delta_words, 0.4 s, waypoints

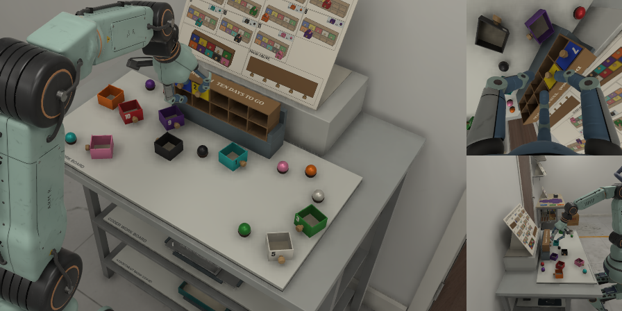R -76 778 1010, 25 90 37, 51 -45 73, 37, tips 0 -27 147, 23 14 147, -23 13 147. Base. Camera 1732, 2 70 72, 100 -3 0

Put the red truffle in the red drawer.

R left 11 up 60 away 41 tipnear 4 ccw 1 tipleft 2 open 1t500500501i500499500m500500500 B500500500
